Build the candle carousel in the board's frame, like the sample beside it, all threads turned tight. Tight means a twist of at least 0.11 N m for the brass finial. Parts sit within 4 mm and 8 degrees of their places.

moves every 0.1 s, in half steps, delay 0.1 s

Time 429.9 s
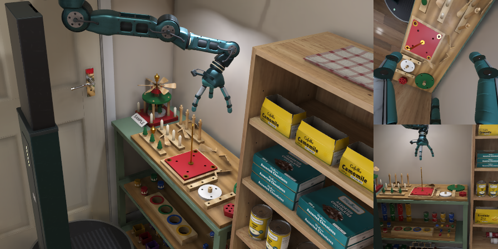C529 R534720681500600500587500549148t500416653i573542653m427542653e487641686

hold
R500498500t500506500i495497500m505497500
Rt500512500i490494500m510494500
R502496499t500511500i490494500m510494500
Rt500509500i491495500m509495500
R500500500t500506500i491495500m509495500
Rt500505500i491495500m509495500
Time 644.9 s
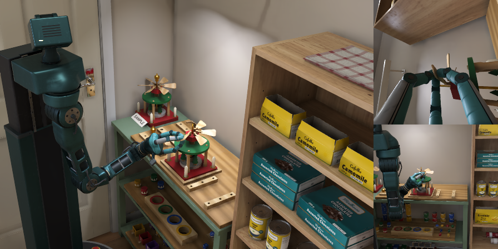C529 R503746654592462488534560573000t500494651i509505653m494503651e409782628

hold
R500500500
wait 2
R508500493500488500500
R517500486500472500500
R525500479500460500500i471483477
R530500479500452500500
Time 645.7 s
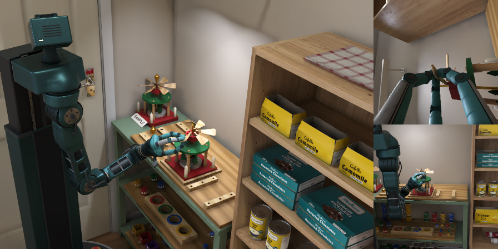C529 R505746653592462497527560575000t500494651i509505653m494503651e407782625

R533500482500448500500
R535500485500448500500
R535500490500450500500
R535500493500452500500
R529502495500462500500
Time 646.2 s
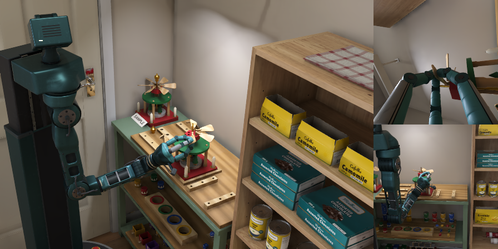C529 R513746650585462537492560580000t500494651i509505653m494503651e402783618

R521502498501472502500
R511500499501484502500
hold
hold
hold
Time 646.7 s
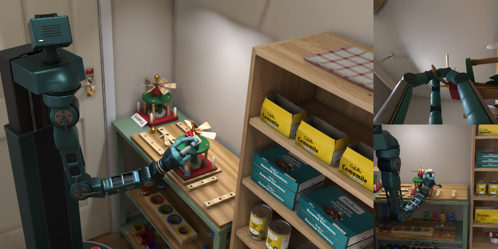C529 R518746650575462555474560576000t500494651i509505653m494503651e406783618

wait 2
Rt500512491i479488484m518490485
Rt500498498i495497495m502499496
Rt500488501i506504500m490506501
Rt500487502i508505500m489506502
Rt500489503i508505501m488507503
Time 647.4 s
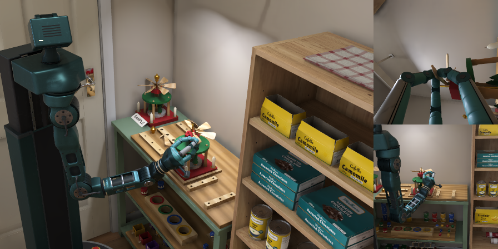C529 R518746650575462555475560576004t500490650i511506652m493504650e406783618

Rt500496501i505503501m494503501
Ri501501500m498501500
R497502499
R486508491
R473516480502498499500
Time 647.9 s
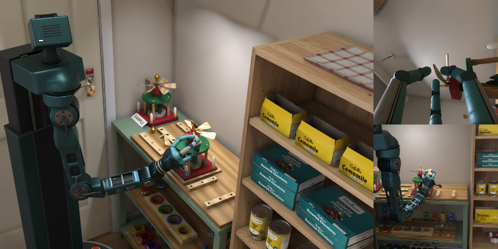C529 R518747650575462555475560576024t500480653i518510652m482510652e405783618

R464520472509498495500
R460524465518498490500t500502500i498499500m502499500
R462524450539494479500t500503499i497498499m503498499
R466522432558490469500t500508497i491495496m510494496
R472516422568488461500t500501500i499499500m501499500
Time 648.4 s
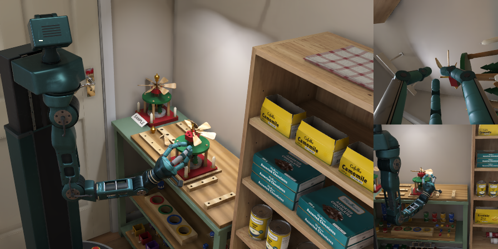C529 R509751641570449550477550583021t500482652i516509652m484509652e399783617

R476510418568488458500t500505499i495497498m505497498
R481506415568488458500t500497501i504502502m496502502
R485502413570486457500t500497501
R485500410570486457500
R484500408570486457500
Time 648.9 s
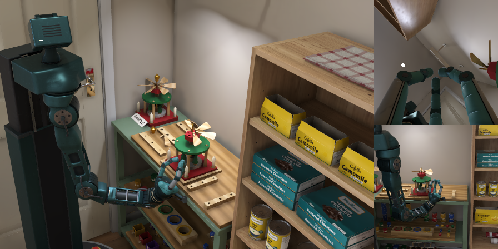C529 R502753619541409512475501597015t500484652i514508651m487508652e413782619

R483500402570486457500
R483498402568486458500
R483496402569484460500
R484496404569484460500
R484498408569486460500
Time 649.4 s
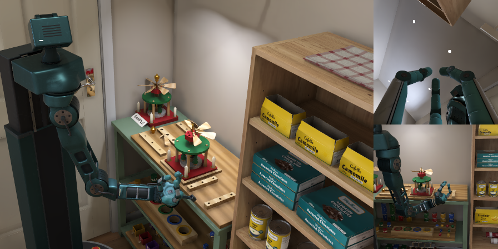C529 R497753592508411456455457578019t500482652i515509652m485509652e421780621

R487498418569488460500
R489496429569488460500
R491494437568488458500
R492494443568488458500
R492496447569490460500
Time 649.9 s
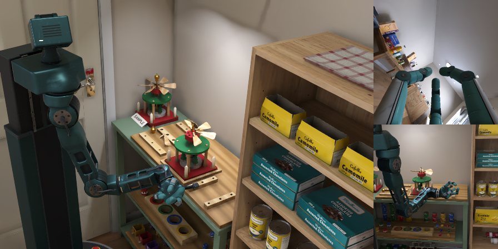C529 R493753570490455411428442538019t500482652i515509652m485509652e421780620

R492496452569490460500
R494494455568492458500
R495494457568492458500
R496496459569492460500
R494496460569492460500
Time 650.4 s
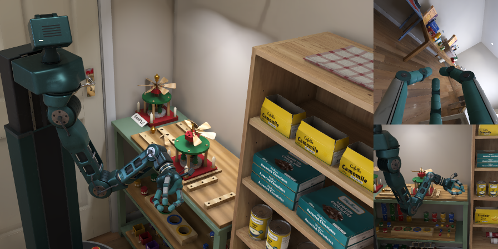C529 R491754557493519402408461499019t500482652i515509652m485509652e428778615

R494494460570492457500
R495496457568492458500
R494498455568492458500
R493498454569492460500
R492498452568492461500
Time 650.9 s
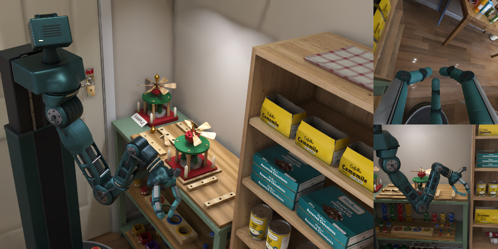C529 R491754546516572432402504481019t500482652i515509652m485509652e436772597

R490500453555492468500
R492500459541494475500
R496500475522496486500
hold
R501500502502500499500
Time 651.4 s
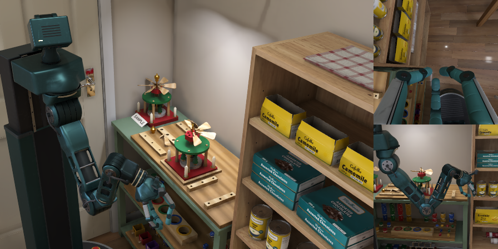C529 R489755537539587469408536485019t500482652i515509652m485509652e429767578

hold
hold
hold
B498500505
B496500514
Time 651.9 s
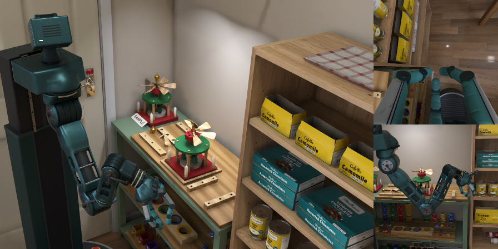C529 R489755537539587470408536485019t500482652i515509652m485509652e429767578

B492500526
B489500537
R501500502 B486499546
B484499555
R502500504 B481499562
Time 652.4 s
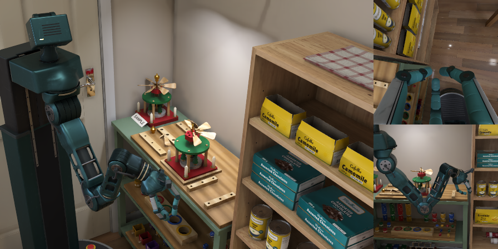C529 R495755551542587474410536476019t500482652i515509652m485509652e431767586

B479499568
B477498574
R498498501 B476498579
B475498581
B475498582
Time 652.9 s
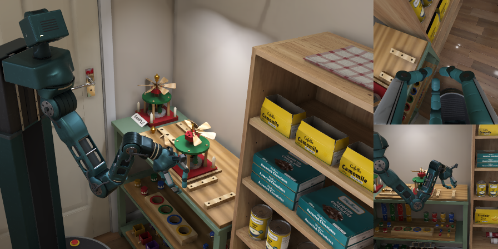C529 R503755589547587486419536454019t500482652i515509652m485509652e432767606

B475498583
B476498581
B476498578
B477498574
B479498569
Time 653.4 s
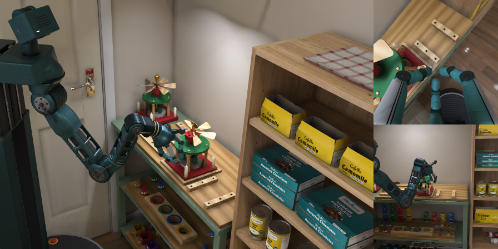C529 R499755634549587500436536432019t500482652i515509652m485509652e426767629

B481498562
B483499554
B486499545
R501500497 B489499536
B492499527
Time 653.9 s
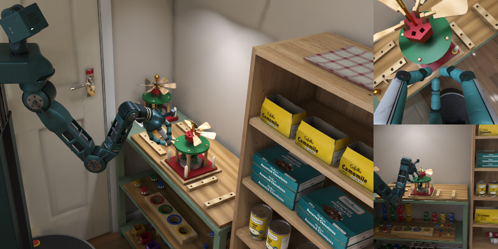C529 R488754664548587511452536420019t500482652i515509652m485509652e418767644

B495499516
R501500497 B499499508
B503499511
B506499523
B510500540
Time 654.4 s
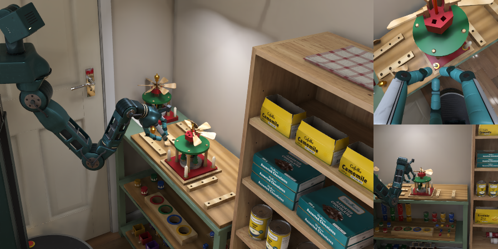C529 R484754672548587514457536417019t500482652i515509652m485509652e415767648

R500502504 B513500554
B515500565
B517501572
R499500503 B518501578
B519501580
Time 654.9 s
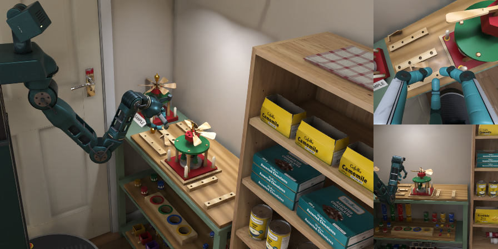C529 R483755699544587522473536411019t500482652i515509652m485509652e419767662

B519501580
B518501576
B516501569
B513501557
R501498497 B510500543
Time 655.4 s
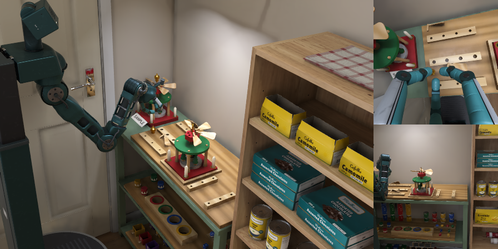C529 R472755736537587533498536407019t500482652i515509652m485509652e420767684

B507500528
B504500513
R503500496
hold
R499498498
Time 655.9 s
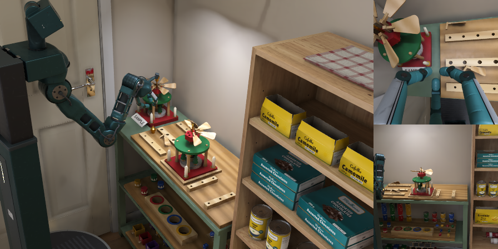C529 R466755748533587536506536407019t500482652i515509652m485509652e419767691

hold
hold
hold
hold
hold
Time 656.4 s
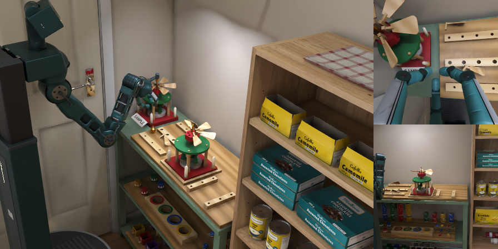C529 R466755747533587536506536407019t500482652i515509652m485509652e420767691

hold
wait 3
R522504499
R548510501
R577526504
R595542508500498500500
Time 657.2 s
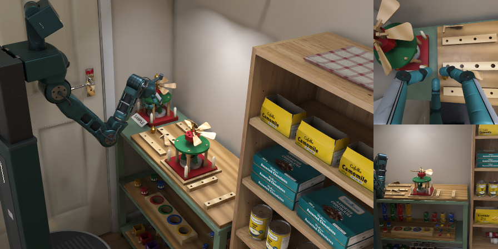C529 R473756748533587536506536407019t500482652i515509652m485509652e421766690

R603548510
R605546509
R608544510
R608544510
R605544509
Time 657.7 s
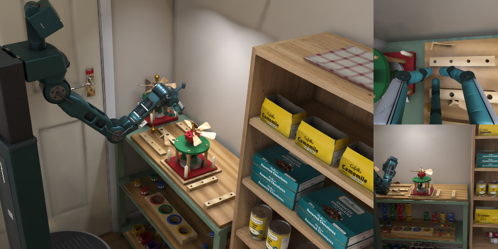C529 R500768751532587536507536407019t500482652i515509652m485509652e431760689

R598544508
R576540511501502497500
R550532509
R524520507
R508506502
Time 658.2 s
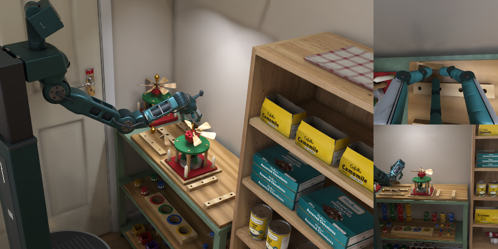C529 R519778753533587536506536407019t500482652i515509652m485509652e441748690

hold
hold
R507520508
R516536516502500499500
R517538518
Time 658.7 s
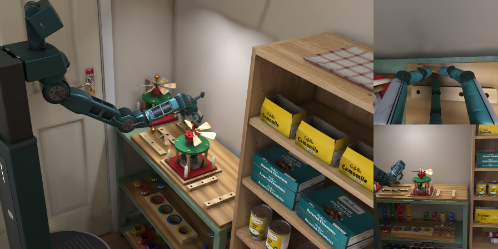C529 R521781754534587536506536407019t500482652i515509652m485509652e442747691

R511528512
R506514506
hold
hold
Rt500503500i499499500m502499500
Rt500505500i497498500m504498500
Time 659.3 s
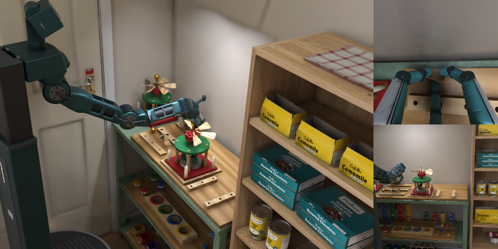C529 R523786757534586537507537407019t500482652i515509652m485509652e444744692

Rt500505500
Rt500505500i496498500m504498500
Rt500505500i496498500m504498500
Rt500505500i496498500m504498500
Rt500501500i496498500m500500499
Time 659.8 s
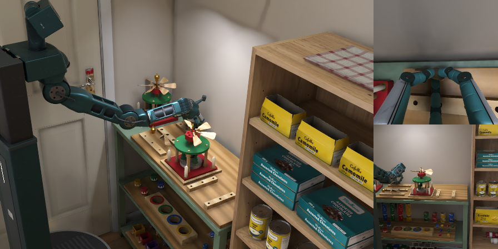C529 R523786757534586537506537407008t500489653i512507652m489506653e444744692

Rt500499500i496498500
Ri495497500
Ri495497500m501500500
Rt500505498i495497497m505497498
Rt500514492i485491488m516491490
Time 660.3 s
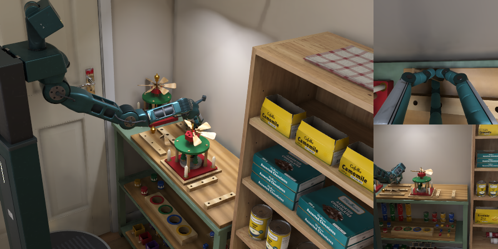C529 R523786757534586537506537407005t500489653i507504653m488507652e444744692

Rt500521487i476486479m526485481
Rt500522486i474485478m527484479
hold
Rt500520487i475486479
hold
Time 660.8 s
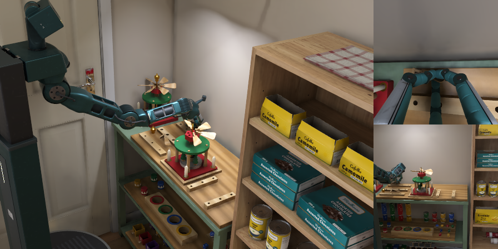C529 R523786757534586537506537407000t500493651i505503651m491505651e444744692

R499496498
R495470491501498497500
R491446480501498493500
R482442455506496481500
R475454429511494469500
R466462404515492456500
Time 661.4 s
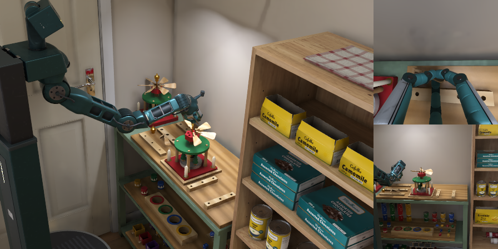C529 R521777752539583539510538408000t500493651i505503651m491505651e441750689

R460462388516494446500
R451464381517500439500
R448464383515506435500
R444460387511514433500
R441454391511524433500
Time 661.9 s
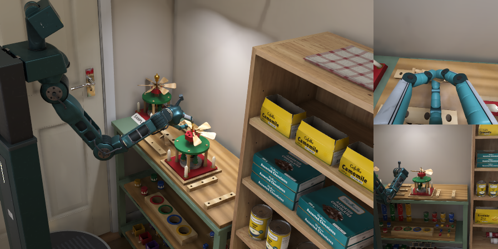C529 R512766724571550549531540414000t500493651i505503651m491505651e418773670

R439450396511534433500
R440448398510542435500
R447446397508550439500
R455446395507556442500
R471452388504562448500
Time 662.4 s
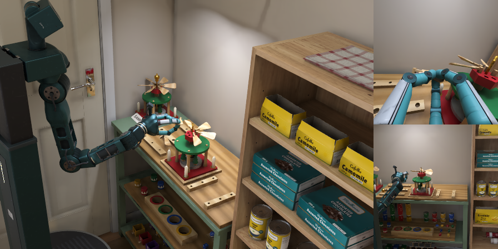C529 R498751696597496525525531408000t500493651i505503651m491505651e385783664

R487458384500564459500
R507468387497560470500
R520480394498554479500
R524490419498542488500
R522500447499528494500
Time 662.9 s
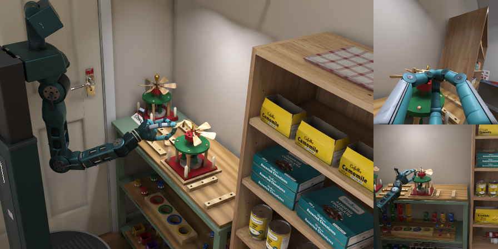C529 R495740666589463475486529405000t500493651i505503651m491505651e378783663

R514504472499516498500
R509506486500508500500
R504504495500504500500
R503504501
hold
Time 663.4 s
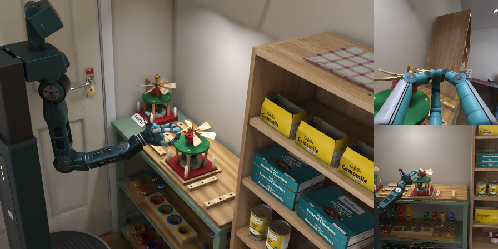C529 R499740658584460463473528408000t500493651i505503651m491505651e381783663

hold
hold
R498506501
R498512501499500498500
R499518503
R500520500
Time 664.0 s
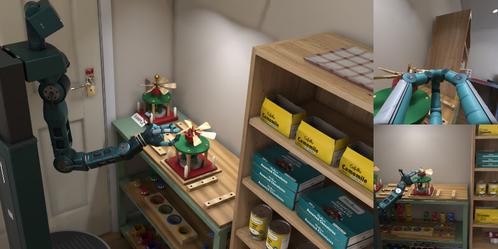C529 R499742659584460463473528408000t500493651i505503651m491505651e381783663

R500522500
R500522500
R503518501
hold
R505508502
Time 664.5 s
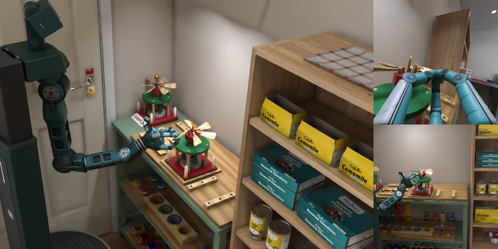C529 R498746658583459463473529408000t500493651i505503651m490506651e380783663

R504504503
hold
hold
hold
hold
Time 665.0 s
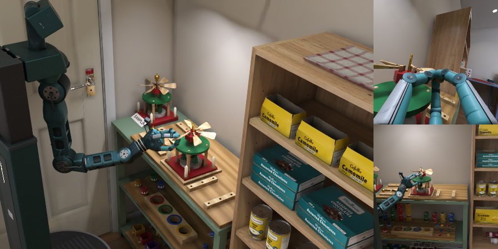C529 R499747659584459463473528408000t500493651i505503651m491505651e380783663

hold
hold
hold
R506498490499486498500
R514498479499468498500
R522500470500454500500
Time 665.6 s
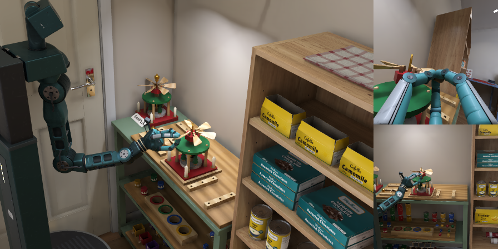C529 R499747658584459466476528407000t500493651i505503651m491505651e381783663

R529504469501448502500
R527502474501452502500
R520502482500464500500
R510500493500480500500
hold
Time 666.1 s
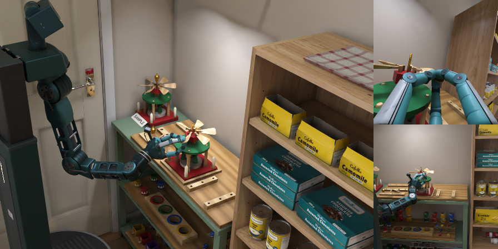C529 R505747652591459501514528405000t500493651i505503651m491505651e394782658

hold
hold
hold
hold
Rt500514491i482490486m520489486
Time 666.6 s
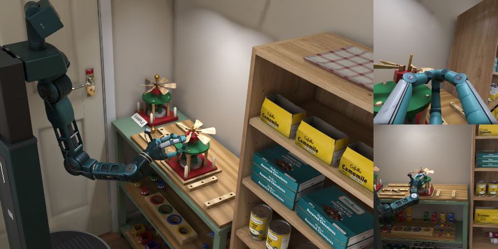C529 R506747652591459504517528406000t500493651i505503651m491505651e395781657

Rt500500498i498499496m506497496
Rt500489501i510506501m494503501
Rt500488502i512507502m492505501
Rt500489502i512507502m492505501
Rt500495501i506504502m495503501
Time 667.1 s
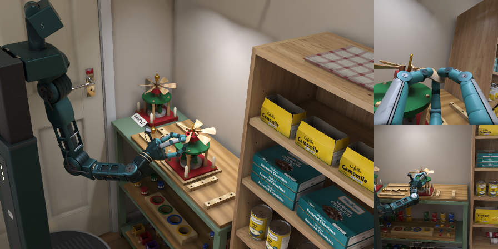C529 R506747652591459504517528406017t500483652i514508652m485509652e395781657

Rm499501500
hold
R486506499i499500500
R468514499499500498500
R454520504492498493500
R451520511481496485500t500502500i498499500m501499501
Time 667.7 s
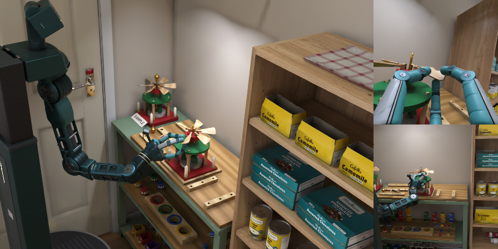C529 R503749652591459504517528406024t500480653i518510653m482510652e392782658

R460520519461494474500t500503499i496497498m503498499
R473516526444492460500t500501500i499499500m501499500
R482512530436490453500
R483510532433488452500
R483508532433488452500
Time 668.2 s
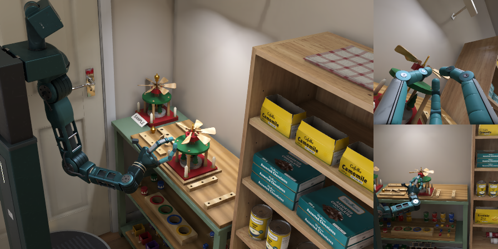C529 R493753658576441528524486404020t500481652i516509653m484509652e394781655

R484508534433490452500
R484508538433490452500
R483510541431490453500
R482512546432490455500
R480514552432492455500
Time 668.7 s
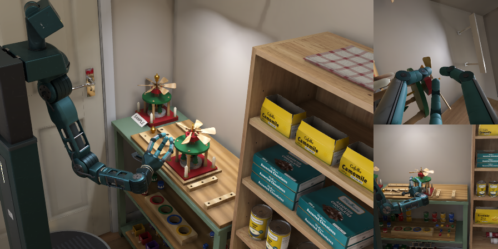C529 R487755669544444570512426433021t500481653i516509653m484509652e406777648

R481518561432492455500
R480522572432490455500
R483528578432488455500
R487532580431486457500
R494530574431482460500
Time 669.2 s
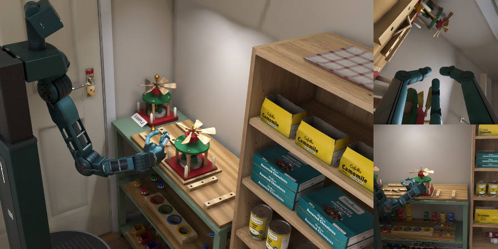C529 R481762686520483596478403487021t500481653i516509653m484509652e408777651

R502524567431478460500
R508518557432476462500
R511516551433474464500
R514512543431472465500
R515510540431472465500
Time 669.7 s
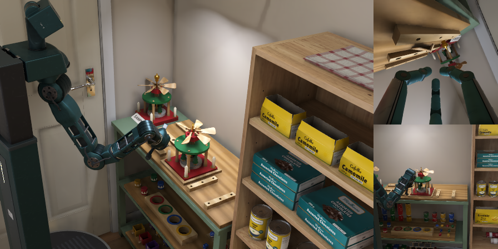C529 R481770703504538592443425533021t500481653i516509653m484509652e416774660

R514510538432472466500
R513510536432472466500
R515510535432470466500
R516512534432470466500
R515514533430470467500
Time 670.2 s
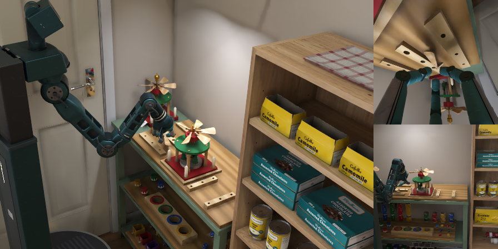C529 R485774711504584554414475545021t500481653i516509653m484509652e424769676

R514516531431472469500
R511518524442478472500
R509518516455484479500
R504514507474490489500
hold
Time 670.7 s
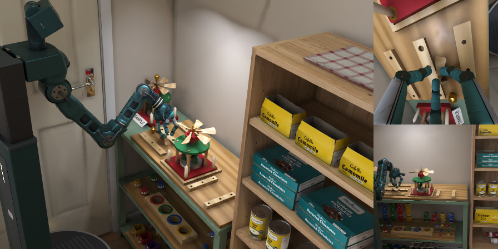C529 R488778717521598505405519526021t500481653i516509653m484509652e418768691

hold
hold
R500510500
R501522502500502500500
R499524503
